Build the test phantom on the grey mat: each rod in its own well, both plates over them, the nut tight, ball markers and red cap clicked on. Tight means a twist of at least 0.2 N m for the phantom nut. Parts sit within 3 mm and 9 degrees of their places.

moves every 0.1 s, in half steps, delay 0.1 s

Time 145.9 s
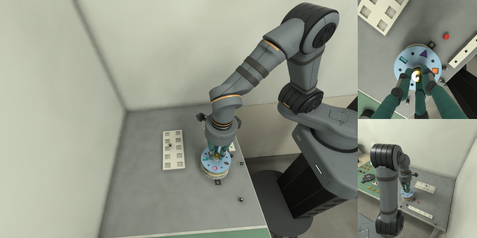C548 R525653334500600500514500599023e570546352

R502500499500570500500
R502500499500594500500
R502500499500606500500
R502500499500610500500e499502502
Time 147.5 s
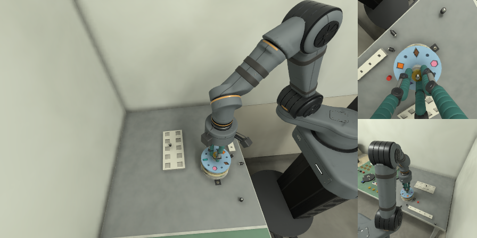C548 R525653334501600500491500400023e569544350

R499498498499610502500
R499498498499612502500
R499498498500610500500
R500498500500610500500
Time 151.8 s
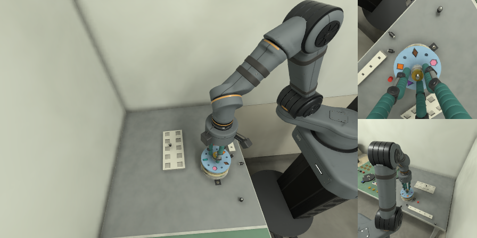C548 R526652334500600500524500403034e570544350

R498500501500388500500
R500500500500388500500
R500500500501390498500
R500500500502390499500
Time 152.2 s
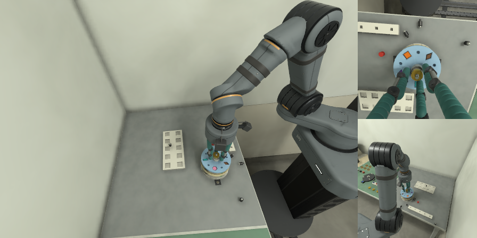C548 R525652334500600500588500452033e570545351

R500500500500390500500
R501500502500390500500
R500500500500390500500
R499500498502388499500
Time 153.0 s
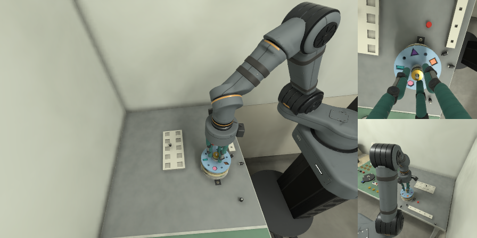C548 R525652334500600500542500591033e571545352

R500500500500446500500
R500500500500476500500
hold
hold
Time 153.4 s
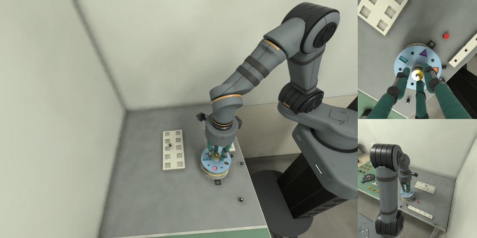C548 R525652334500600500510500600033e571546352

R500500500500500500483
hold
hold
hold
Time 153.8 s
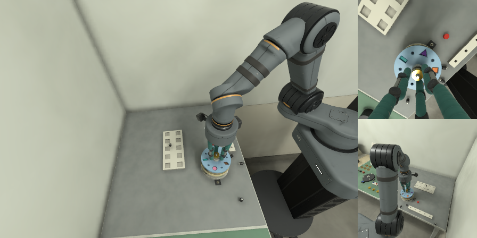C548 R525652334500600500510500600025e571546352

hold
hold
hold
R499500498500500500490
R499500498500516500500
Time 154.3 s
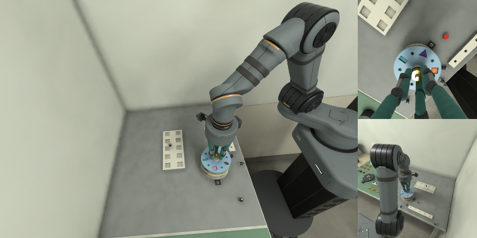C548 R525653334500600500510500600024e571546352

R499500498500542500500
R499500498500570500500
R499500498500592500500
R499500498500606500500
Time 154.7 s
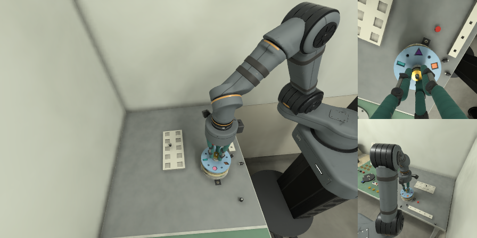C548 R525653334500600500554500584023e570545352

R500500500500610500500e501502504
R500500500500612500500
R500500500498610501500
R500500500500612500500
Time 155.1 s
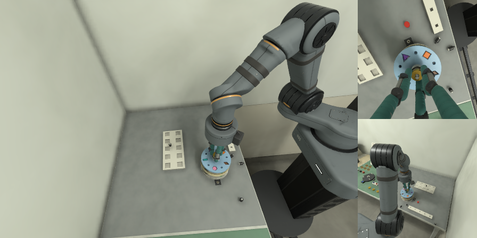C548 R525653334500600500598500518023e570545352

R500500500500610500500
R500498500498610501500
R502498499500610500500
R502498499501610502500
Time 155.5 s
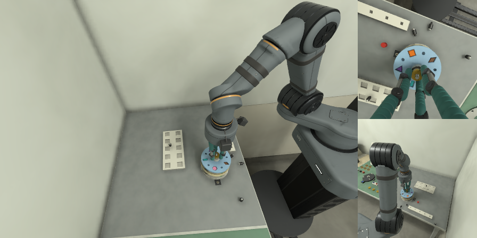C548 R525653334500600500580500441023e570545351

R502498499499612502500
R502498499498610501500
R502498499500612500500
R502498499500610500500
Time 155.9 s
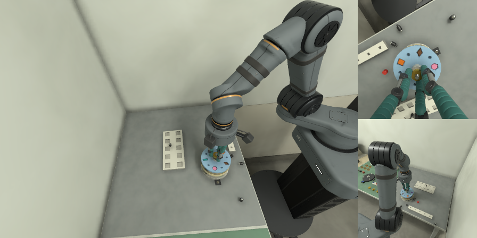C548 R525653334500600500511500401023e570544350

R502498499498610501500
R502498499498610501500
R502498499500610500500
R501498498500610500500
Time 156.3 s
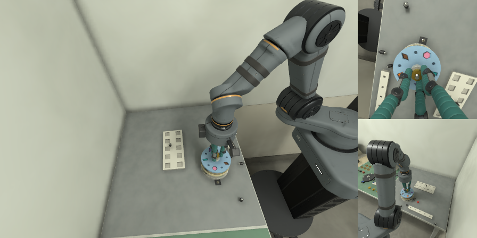C548 R525653334500600500435500424023e570543349

R501498498500612500500
R501498498498610501500e502500499
R501498498498610501500
R501498498498610501500
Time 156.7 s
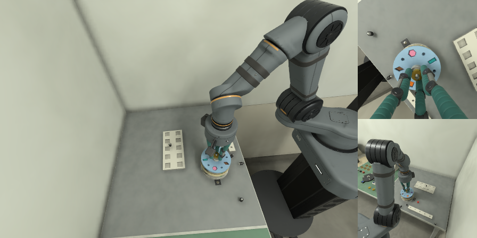C548 R525653334500600500400500497023e570543348

R501498498500610500500
R501498498500610500500
R501498498500610500500
R501498498500600500500
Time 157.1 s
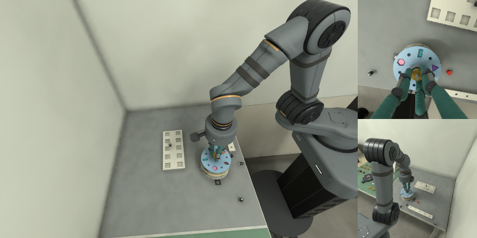C548 R525653334500600500430500571023e570542345

R499498498500582500500
R499498498500556500500
R499498498501526502500
hold
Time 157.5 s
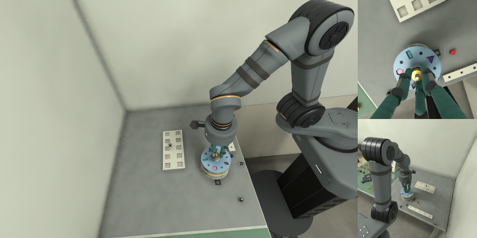C548 R525653334500600500466500594023e570542344

hold
R499498498498498501510
hold
hold
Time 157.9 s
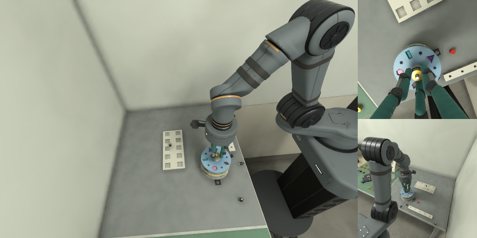C548 R525653334500600500465500594029e570542344

R500500500500500500500
R501500502500496500500
R501500502500472500500
R500500500500444500500
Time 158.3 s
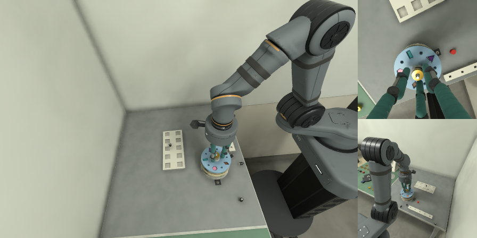C548 R525653334500600500458500591034e570542344

R500500500502418499500
R500500500502400499500e500504515
R500500500500392500500
R501500502498390501500
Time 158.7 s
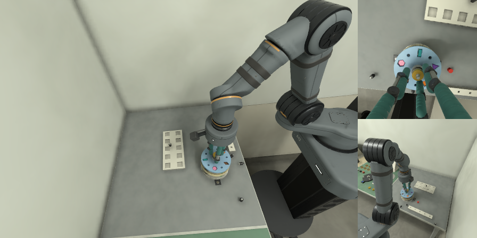C548 R525653334500600501410500543034e570543347

R500500500500388500500
R499500498500390500500
R499500498499390498500
R500500500499390498500
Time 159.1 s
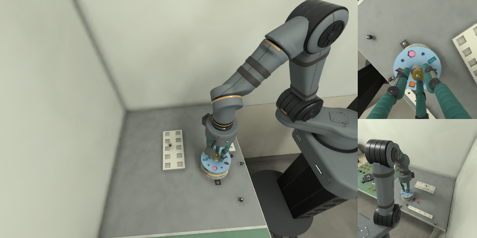C548 R525653333500600500407500463034e570543348

R500500500500388500500
R500500500500390500500
R500500500500392500500
R500500500500390500500
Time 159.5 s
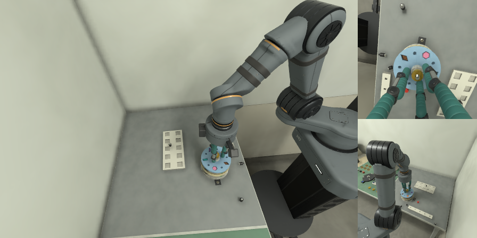C548 R525653334500600500464500407034e570544349

R500500500499390498500
R500500500501390498500
R500500500500390500500
R500500500500388500500
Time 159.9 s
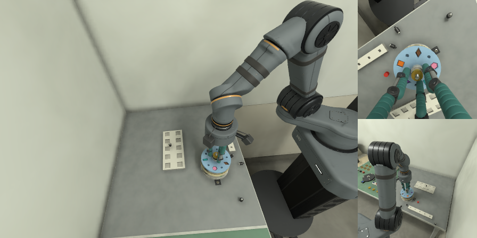C548 R525653333500600500543500410034e570544350

R501500502500388500500
R500500500500390500500
R500500500500390500500
R500500500502390499500
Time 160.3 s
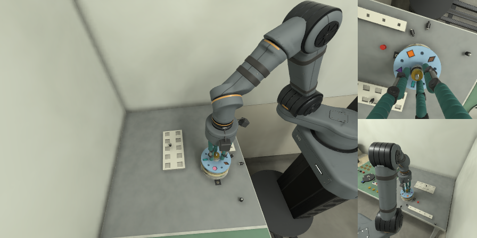C548 R525653334500600500596500471034e571545351

R500500500502390499500
R500500500500390500500
R500500500500390500500
R500500500502390499500
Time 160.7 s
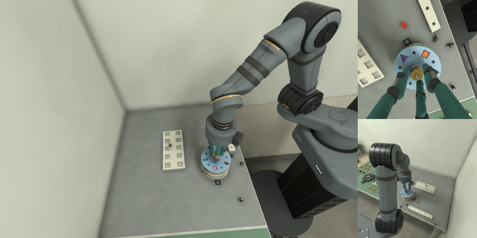C548 R525653334500600500587500550034e571545352

R500500500502390499500
R498500501500392500500
R500500500500406500500
R500500500500428500500
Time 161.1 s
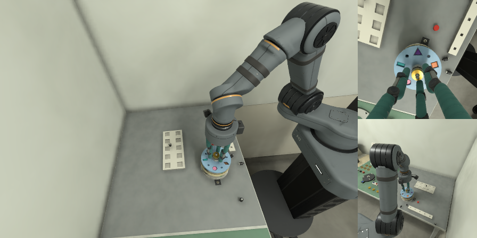C548 R525653334500600500527500596034e571545352

R500500500500460500500
hold
hold
R500500500500500500482
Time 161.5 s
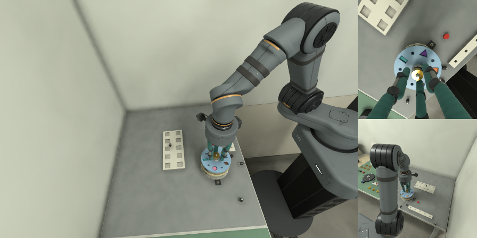C548 R525653334500600500510500600034e571546352

hold
hold
hold
hold
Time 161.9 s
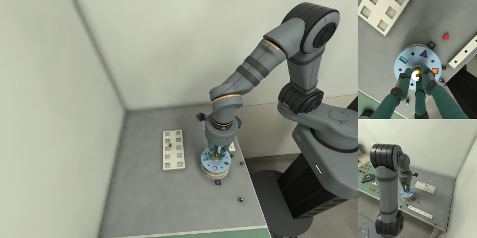C548 R525653334500600500510500600024e571546352

hold
R502500499500506500500
R502500499500528500500
R501500498500556500500
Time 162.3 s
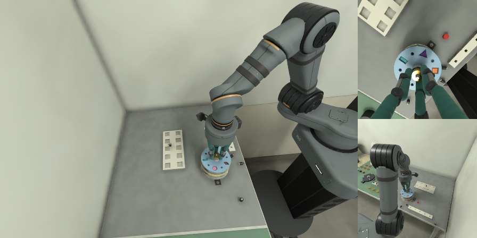C548 R525653334500600500518500598024e571546352

R501500498500582500500
R501500498500600500500e501502502
R501500498500610500500
R501498498498612501500
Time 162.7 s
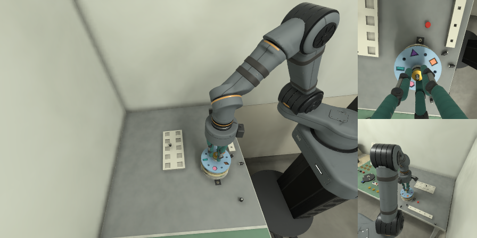C548 R525653334500600501577500564024e570546352

R501498498498610501500
R501498498498612501500
R501498498498612501500
R501498498498612501500
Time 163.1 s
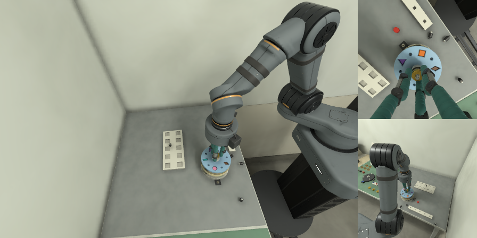C548 R525653334500600500599500488024e570545352

R501498498498612501500
R499498498498612501500
R499498498498610501500
R499498498498610501500
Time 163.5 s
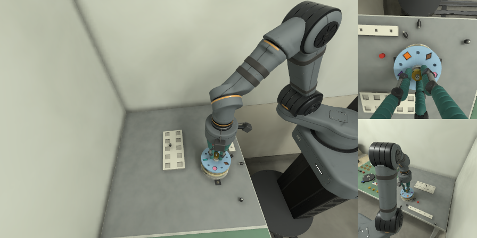C548 R525653334500600500558500419024e570544351

R499498498498610501500
R499498498499610502500
R499498498501610502500
R499498498500610500500
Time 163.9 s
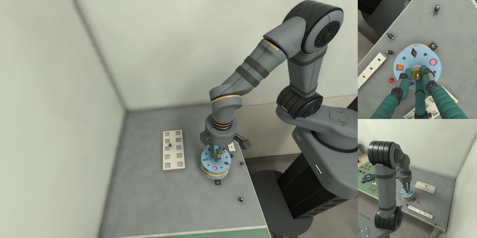C548 R525653334500600500480500402024e570544349

R500498500498610501500e502500501
R500498500499610502500
R500498500501610502500
R500498500500612500500
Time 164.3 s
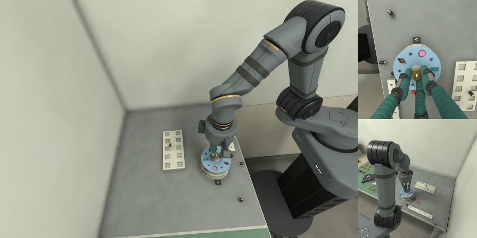C548 R525653334500600500415500447024e570543349

R500498500500612500500
R500498500500610500500
R502498499500612500500
R502498499500610500500
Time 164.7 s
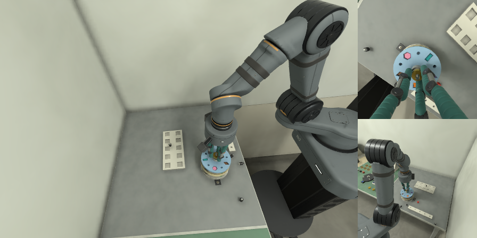C548 R525653334500600500404500527024e570543347

R502498499500610500500e501498498
R502498499500606500500
R502496499500592500500
R502496499500572500500
